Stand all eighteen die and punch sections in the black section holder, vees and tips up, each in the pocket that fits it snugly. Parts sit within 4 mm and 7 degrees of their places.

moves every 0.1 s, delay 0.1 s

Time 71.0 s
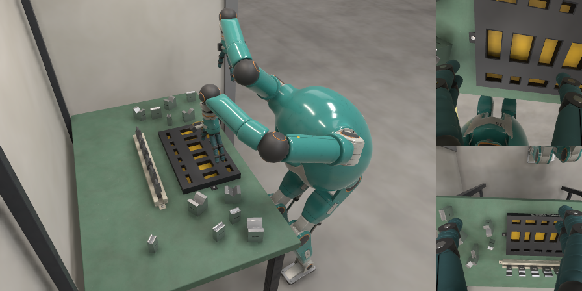C538 R507663588499600500545501411126t500425646i512574647m488574647e522633521 L490700497500600501454499589126t500575645i512426647m488426647e539655442

hold
R500498500e496501501 L500497500
R501492500e489500502 L500491500e500495501
R501485501500500501500e486496504 L500483501500500501500e501489502
R501479501e487491506 L500478501e503482503
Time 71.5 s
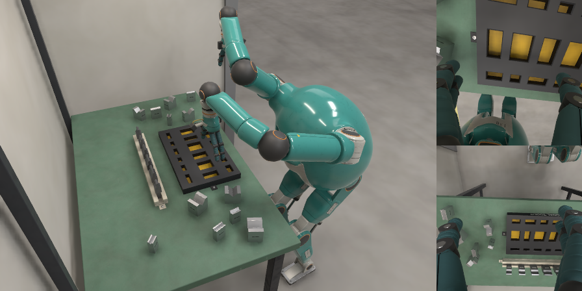C538 R507659589498600500546501411126t500425646i512574647m488574647e519632522 L490695498499600501454499589126t500575645i512426647m488426647e540652442

R502473501499500500500e489487507 L501472500499500501500e504478505
R502474501e493484507 L501473500e505477505
R501476501500500501500e497484505 L501475500e505477505
R501479500500500501500e501483503 L501478500e506478505
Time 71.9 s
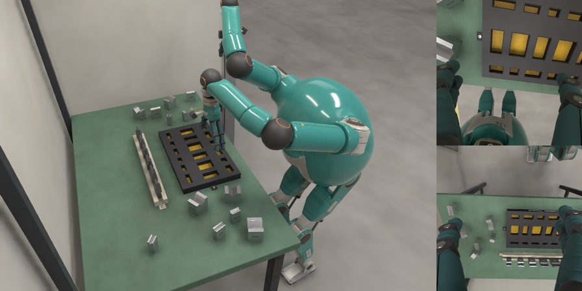C538 R508649589498600499546500411126t500425646i512574647m488574647e516627524 L490684498498600500454499589126t500575645i512426647m488426647e541645444

R501478500e505480503 L501477500e507476506
R501478501e510477502 L500476500500500501500e509474507
R501479501e512478502 L500479501e509475508
R500480500e514479502 L500480501e510476509
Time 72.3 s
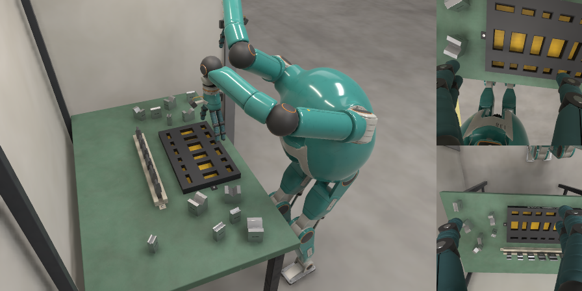C538 R508638589497600499546501411126t500425646i512574647m488574647e520616526 L491672498498600500454499589126t500575645i512426647m488426647e545631448

R499482499e515481502 L500483500e510479510
R498484499e516483502 L500486499500500499500e511482512
R497489498e517487502 L499492499e511485515
R496497498501500499500e511496500 L498501499501500498500e507495511
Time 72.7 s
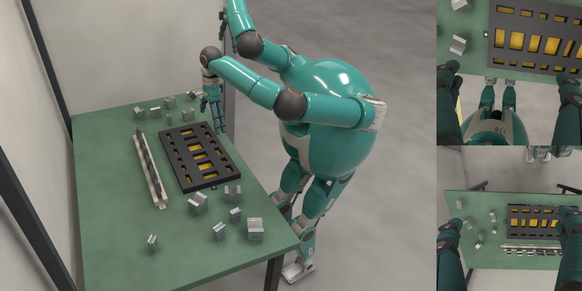C538 R508630589498600499546501411126t500425646i512574647m488574647e527608527 L491666498499600500454500589126t500575645i512426647m488426647e550622453

R496503498501500498500e502502499 L498506499
hold
hold
hold
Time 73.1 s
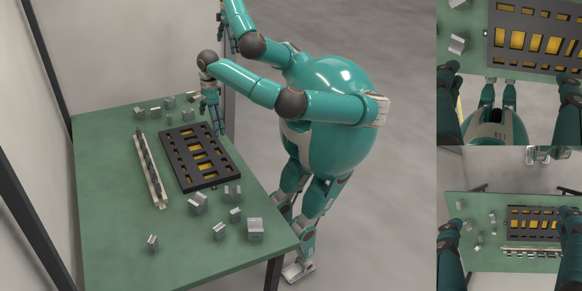C538 R506632588500600501546500411126t500425646i512574647m488574647e527609526 L490668497501600501454499589126t500575645i512426647m488426647e550624454

R502498503t500501500i500499500m500499500
R494499513t500509500i500491500m500491500e501487509
R486501525500501500500t500512500i500488500m500488500e501475518
R481506535499502500500t500511499i500489499m500489499e500469524 L499499500
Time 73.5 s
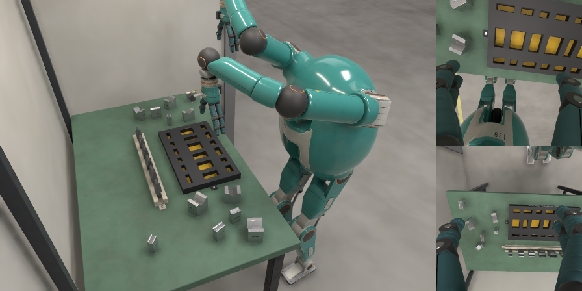C538 R503631594500600500545500411114t500433646i512565647m488565647e527604531 L490667497500600501454499589126t500575645i512426647m488426647e550623454

R479515539500502500500t500508499i500490499m500490499e491477528
R483530531500501501500t500506500i500489500m500489500e484495521
R489544521500501501500t500506500i500488500m500488500e481511509
R493551513t500506500i500487500m500487500e482520500
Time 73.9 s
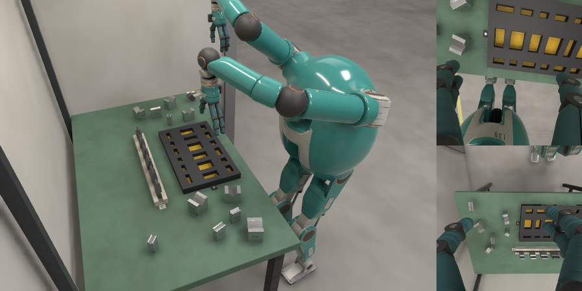C538 R496644607500600499543499410092t500443646i512552647m488552647e521600539 L490668498500600501454499589126t500575645i512426647m488426647e550623454

R496554508t500507500i500488500m500488500e483523498
R498553506t500508500i500488500m500488500
R499554505t500509500i500488500m500488500e482531498
R499553503t500509500i500488500m500488500e482533498
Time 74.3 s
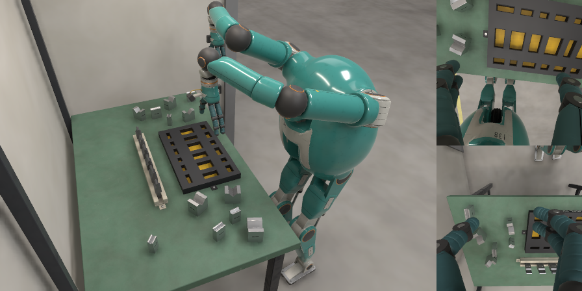C538 R494665610500600499543499410071t500450646i512539647m488539647e515608539 L490668497500600501454499589126t500575645i512426647m488426647e550623454

R499553502500501501500t500509500i500488500m500488500
R499554501t500509500i500495500m500495500
R500551501t500512500i500495500m500495500
R500543501t500512500i500496500m500496500
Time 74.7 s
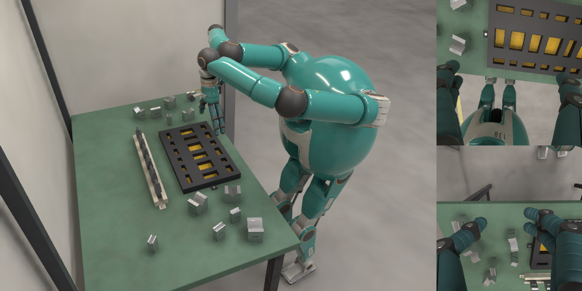C538 R494692611499600499542500409046t500464646i512527647m488527647e506626539 L490667497500600501454499589126t500575645i512426647m488426647e550623454

R500531500t500508500i500499500m500499500
R500517500t500508498i500492498m500492498
Rt500503500i500499500m500499500
Rt500508498i500495499m500495499
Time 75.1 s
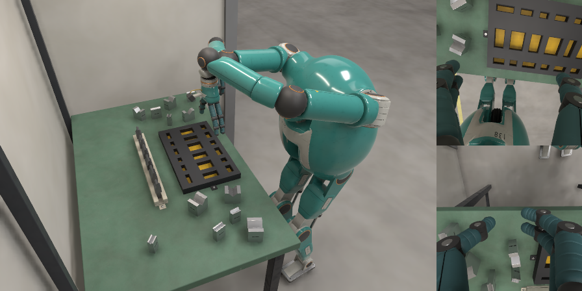C538 R493701611499600499542500409030t500474645i512522646m488522646e505631539 L490668497500600501454499589126t500575645i512426647m488426647e550623454

Rt500517495i500489497m500489497
Rt500500501i500502501m500502501
B503496499
Rt500491503 B508490497
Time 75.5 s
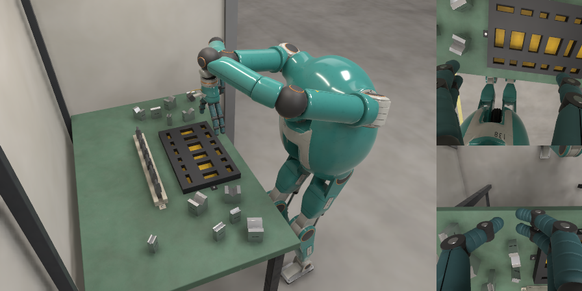C538 R494701611499600499542500409020t500481644i512519646m488519646e505631539 L490668497500600501454499589126t500575645i512426647m488426647e550623454

B514484494
R497502501 B519478492
B523473491
B526469490
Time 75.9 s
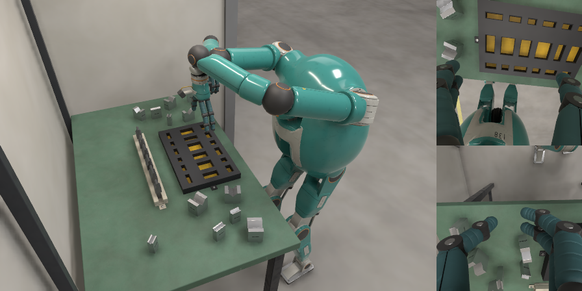C538 R484701618499600500540500408031t500475646i512523647m488523647e493631546 L478668505500600501456499590126t500575645i512426647m488426647e536623460

B528467490
B529466489
B527467489
B525470490
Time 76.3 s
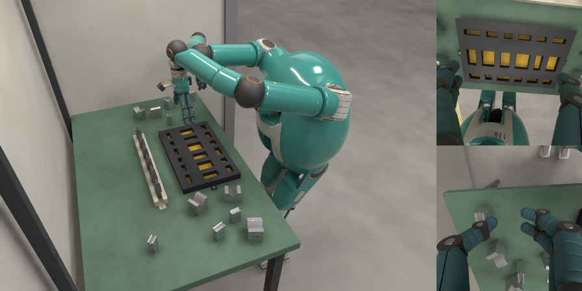C538 R468701630499600499537500407031t500475646i512523647m488523647e476631557 L458668517500600501460499591126t500575645i512426647m488426647e516623470

B523473491
B519478493
B514484495
B508490496
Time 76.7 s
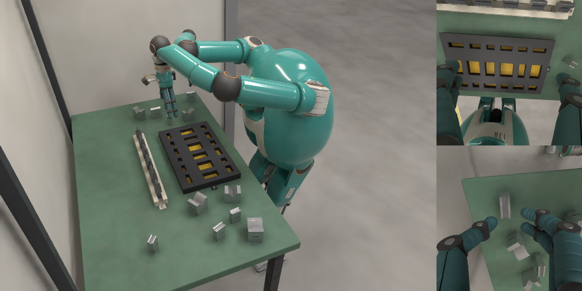C538 R459701638499600499535500406031t500475646i512523647m488523647e466631564 L446668525500600501461500592126t500575645i512426647m488426647e505623476

hold
hold
hold
hold
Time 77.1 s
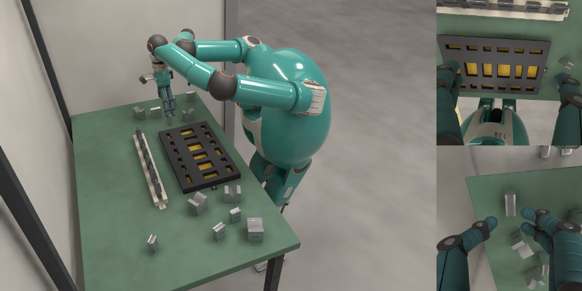C538 R458701639499600499535500406031t500475646i512523647m488523647e463631566 L445667526500600501462499592126t500575645i512426647m488426647e501623478

hold
hold
hold
R501501500t500501500i500499500m500499500
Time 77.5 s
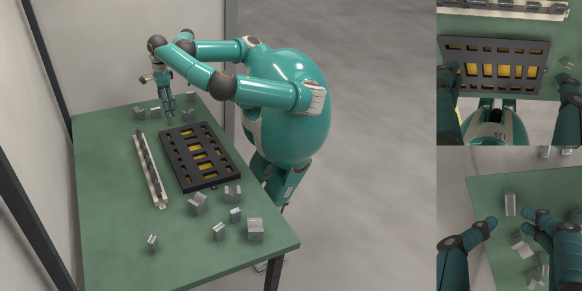C538 R458701639499600499535500406031t500475646i512523647m488523647e463631566 L445668526500600501462499592126t500575645i512426647m488426647e501623478

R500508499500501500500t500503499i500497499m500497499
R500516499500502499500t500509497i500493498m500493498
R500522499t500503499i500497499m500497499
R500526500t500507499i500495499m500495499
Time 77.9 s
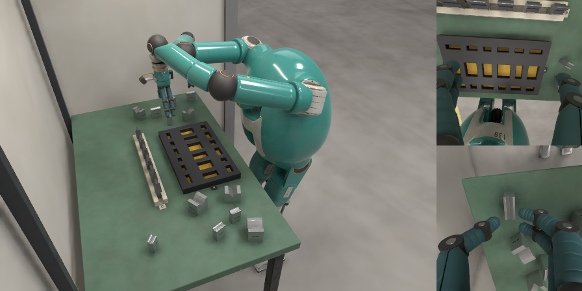C538 R458707639500600499533499406021t500481644i512519645m488519645e462636566 L445668526500600501462499592126t500575645i512426647m488426647e501623478

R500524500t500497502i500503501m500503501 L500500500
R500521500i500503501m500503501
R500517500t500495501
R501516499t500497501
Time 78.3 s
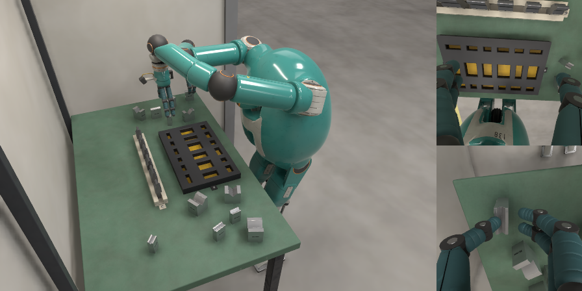C538 R458715640499600501533501406023t500481644i512521646m488521646e461641566 L445667526500600501462499592126t500575645i512426647m488426647e501623478

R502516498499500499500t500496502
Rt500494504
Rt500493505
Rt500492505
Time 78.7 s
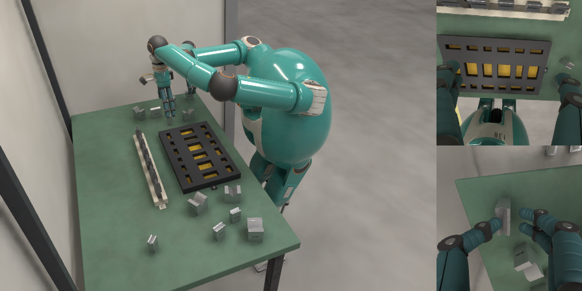C538 R457715640498600503533504406022t500482642i512521646m488521646e462642565 L445668526500600501462499592126t500575645i512426647m488426647e501624478

R502513497t500489506i500503500m500503500
R502506497t500487506
R501498498t500486506
R501491500t500487505
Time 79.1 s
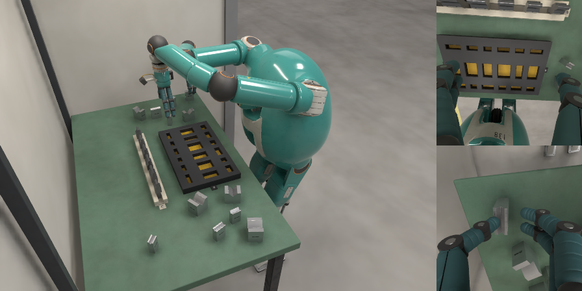C538 R458714639499600502533502406034t500473647i512524646m488524646e462641565 L445668526500600501462499592126t500575645i512426647m488426647e501624478

R501487500
R501489499t500503499
R500495499t500507497
Rt500508497
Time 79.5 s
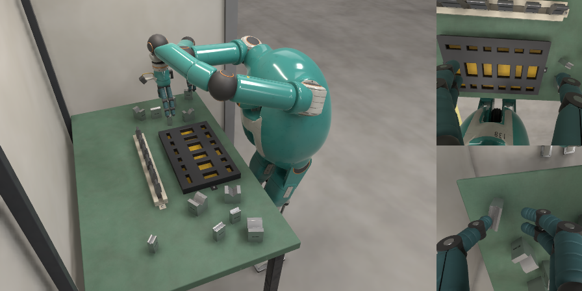C538 R458710639499600500533500406037t500470647i512524646m488524646e462638566 L445667526500600501462499592126t500575645i512426647m488426647e501623478

hold
R500500501500501500500
R498500503500505500500
R496500506500509499500
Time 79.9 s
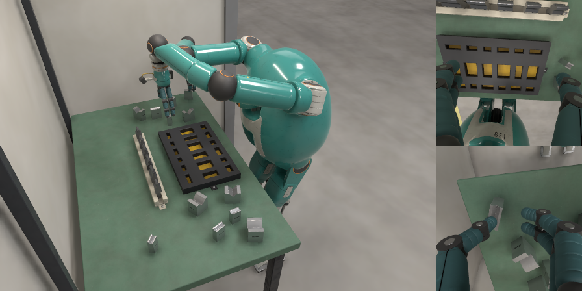C538 R458710639499600500530500404032t500474646i512524646m488524646e462638566 L445667526500600501462499592126t500575645i512426647m488426647e501623478

R494501509500514499500
R493501511500516500500e494498512
R493501510500514500500
R495501507500511500500
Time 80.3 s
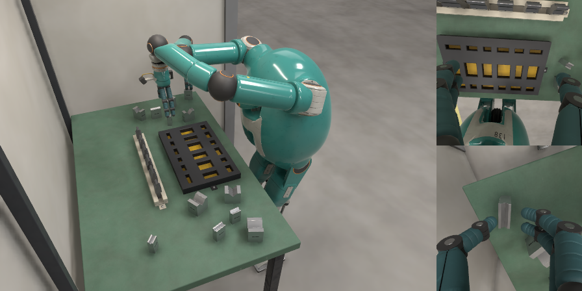C538 R455710644500600500509500400032t500475646i512524646m488524646e459638571 L445668526500600501462499592126t500575645i512426647m488426647e501623478

R498500504500506500500
hold
hold
hold
R499504499t500503499i500498500m500498500
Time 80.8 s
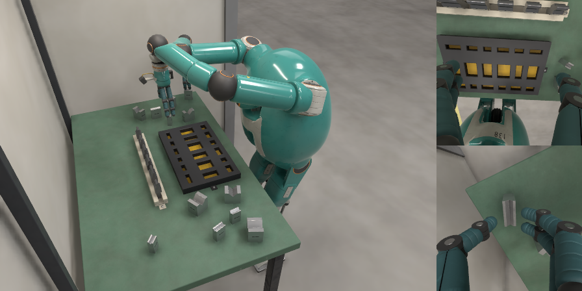C538 R454710645500600499503499400032t500475646i512524646m488524646e459638572 L445667526500600501462499592126t500575645i512426647m488426647e501623478

R499509499501500500500t500512496i500492498m500492498
R500514500t500504499i500497500m500497500
R500516500t500511497i500491498m500491498
R500515500t500495502i500502501m500502501
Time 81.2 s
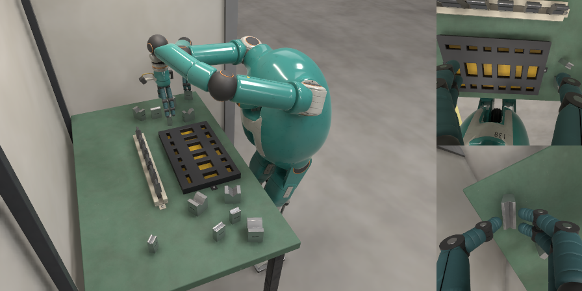C538 R454715644500600500503500400020t500482644i512519646m488519646e458642572 L445668526500600501462499592126t500575645i512426647m488426647e501623478

R500512500
R500508500t500493502i500505501m500505501
Rt500497501i500502501m500502501
Rt500499500m500501500
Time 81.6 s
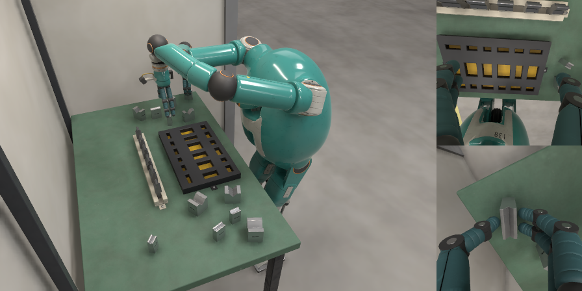C538 R454719644500600500503500400026t500478645i512521646m488521646e458644572 L445668526500600501462499592126t500575645i512426647m488426647e501623478

Rt500501500
R500497500t500496500i500504500m500504500 L501500498t500496500i500504500m500504500
R500485500 L505501490500499500500t500488500i500512500m500512500
R500471499m500504500 L509501481500498500500t500488500i500512500m500512500
R500458499 L514500472500497500500t500490500i500511500m500511500
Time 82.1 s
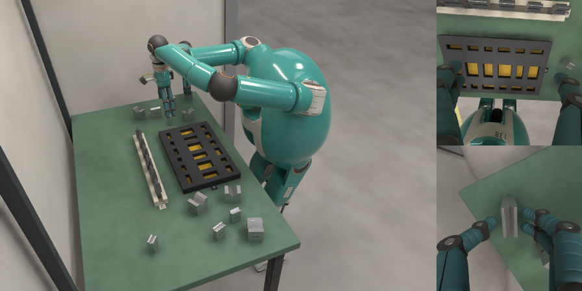C538 R454714645500600500503500400034t500474646i512525647m488525647e459640571 L446668523500600501461499592115t500567646i512435647m488435647e503623473

R498452499500499500500 L517500465500497500500t500493500i500511500m500511500
R486457493501494502500 L518501463500497499500t500495500i500511500m500511500
R472466486501488503500 L518501463500496499500t500495500i500511500m500511500
R464469483502484505500e513482485 L518501463500496499500t500494500i500511500m500511500
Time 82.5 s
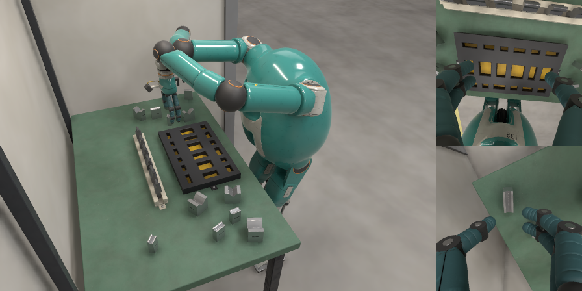C538 R450695642498600501510501400036t500473646i512526647m488526647e463629567 L454668508500600501456499590092t500558646i512448647m488448647e510624457

R461469483504483506500e514484484 L518500463500497500500t500492500i500511500m500511500
R461467483506484507500e515487484 L519499463500497500500t500491500i500511500m500511500
R463466483507485508500e514489485 L518500464500496499500t500491500i500512500m500512500
R463465484508486509500 L518500463500496499500t500491500i500512500m500512500
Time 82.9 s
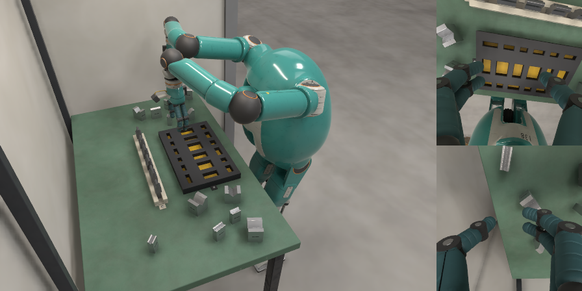C538 R433681634488599506533510406036t500473646i512526647m488526647e469623561 L462667492499600501452499587070t500548646i512461647m488461647e521624444

R464465485508486510500 L518501463500496499500t500491500i500512500m500512500
R465463486509487511500 L518500464500497500500t500492500i500506500m500506500
R466462486510489511500 L518500463500497500500t500489500i500506500m500506500
R467462486510490511500 L518500463500496499500t500488500
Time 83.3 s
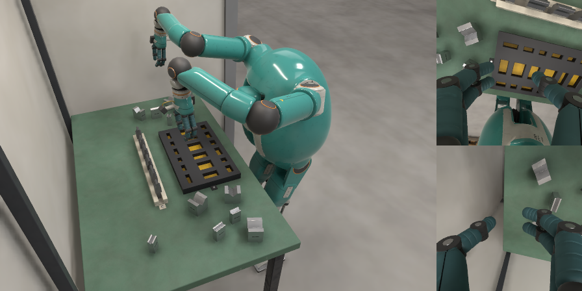C538 R417664628471594515549528417036t500473646i512526647m488526647e474620556 L470668476499600501447499585048t500538646i512473647m488473647e533626433

R467462486510490512500 L518500464499496499500t500498499i500502499m500502499
R468462487511491513500 L517500464499497500500t500491497i500508498m500508498
R469461487511491513500 L517500463500497500500t500495500i500501500m500501500
R470462487511492513500e507496494 L518501463500496500500t500492499i500505499m500505499
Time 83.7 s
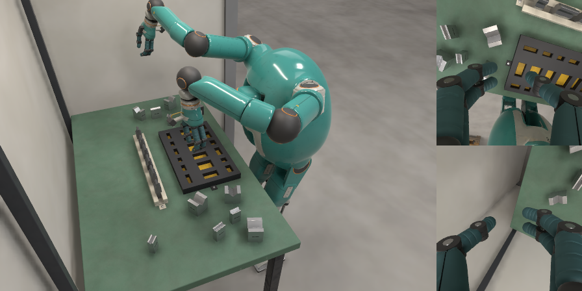C538 R402647621452584524553550431036t500473646i512526647m488526647e477619553 L478668459500600500442499582032t500528645i512479646m488479646e546626426

R470463486511493513500 L518502463500496500500t500484495i500510497m500510497
R471464486511494514500 L518505464500497499500t500500501i500497501m500497501e528500491
R472464487511495514500 L517507464500497499500t500505502e528498493
R472467488511496514500 L517512465499496500500i500492502m500492502e526502493
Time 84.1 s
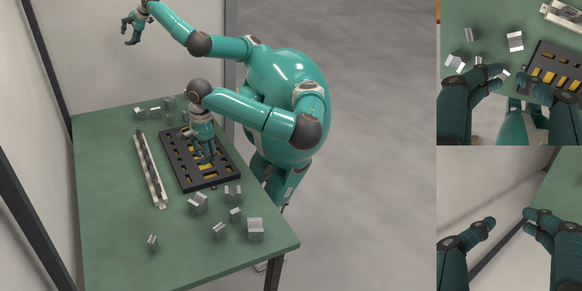C538 R389630615433568531547570446036t500473646i512526647m488526647e479619551 L487669443500600501438499578021t500520644i512481646m488481646e559626422

R472470488511496514500 L516518467499496500500
R473471488511496515500 L514522470500497500500
R475471489511497515500 L513525472500498500500
R475475489512497515500 L512531476500498500500
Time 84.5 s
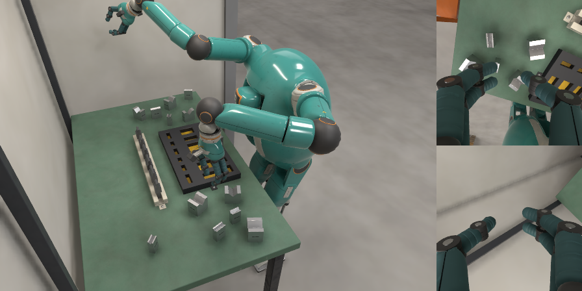C538 R376616610419546536532586461036t500473646i512526647m488526647e478623550 L494678429500600500434500575032t500525646i512476647m488476647e569630419

R476478490512498515500 L510534481500498500500
R477481492511499515500 L507537485
R477484493511499515500 L505538488499499500500
R479487494511499514500 L504539492
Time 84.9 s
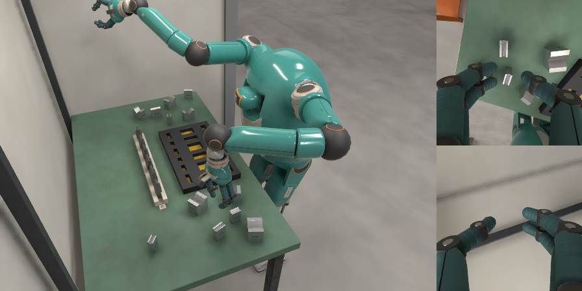C538 R366606605410520539512597478036t500473646i512526647m488526647e475630551 L498693421500600500432500573032t500525646i512476647m488476647e573634418

R481490495511500514500 L503539495500499500500
R484493496510500515500 L501533498
R486495496510500515500e493522505 L500524499
R488496497511500515500e493524506 L501513499
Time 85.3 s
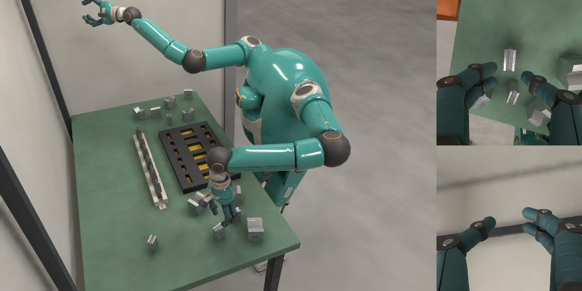C538 R359601603408498540494599491036t500473646i512526647m488526647e472637552 L499708419501600500431500573032t500525646i512476647m488476647e573638418

R490497497512500515500
R492501496511500514500
R495500496511499514500
R498500495511499512500
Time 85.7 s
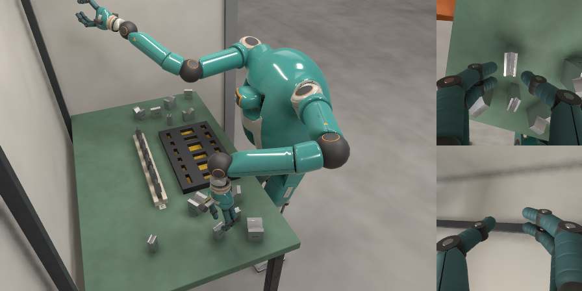C538 R354599601413468537469595509036t500473646i512526647m488526647e467654558 L499711419500600500431500573032t500525646i512476647m488476647e573639417

R499501494509499510500
R501499496505499506500
L500500500
R500499500
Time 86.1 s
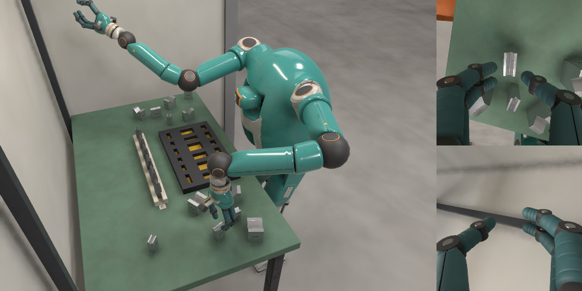C538 R354599599417454532458589518036t500473646i512526647m488526647e465662562 L499711419500600500431500573032t500525646i512476647m488476647e573639417

hold
R499501500500500501500 L499501500i500501500m500501500
R500501497503499504500 L497504499t500494499i500505499m500505499
R501500494507498507500 L496508497t500498500i500503500m500503500
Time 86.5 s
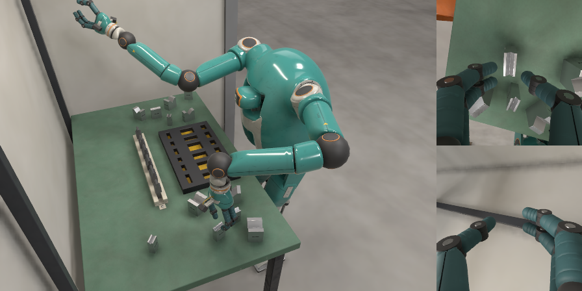C538 R354599598418453531457588518036t500473646i512526647m488526647e465664563 L499711419500600500431500573031t500525646i512476647m488476647e572639417

R503500489510497509500 L497513498t500492497i500507498m500507498
R506497483512496512500 L499516500500500501500t500501500i500499500m500499500
R509495478513495513500 L500515500i500499501m500499501
R510494475514494512500 L500512500i500497501
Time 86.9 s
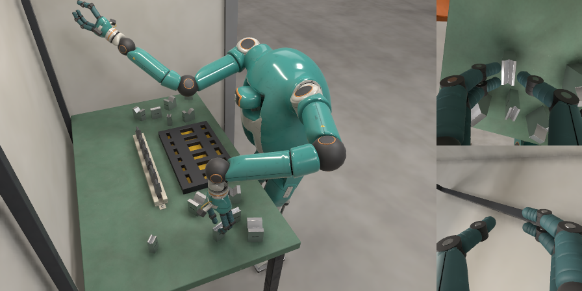C538 R356598594423439521445579528036t500473646i512526647m488526647e463673570 L498716418500600500431500573021t500519644i512481646m488481646e571641417

R511494471514493511500 L500507500i500499500m500499500
R511494469514493510500
R511495470513494508500
R509496475511495506500
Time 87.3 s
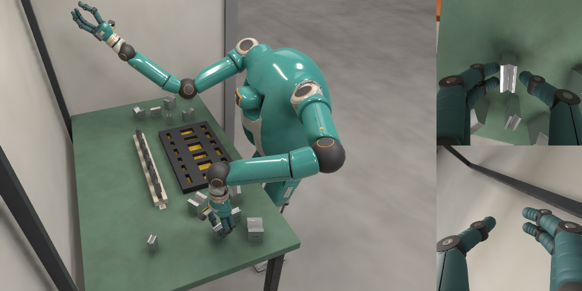C538 R362595579435424498428560537036t500473646i512526647m488526647e461682581 L498720418500600500431500573027t500523645i512479646m488479646e571642417

R506497485507497504500
hold
R500500499500499500500
hold
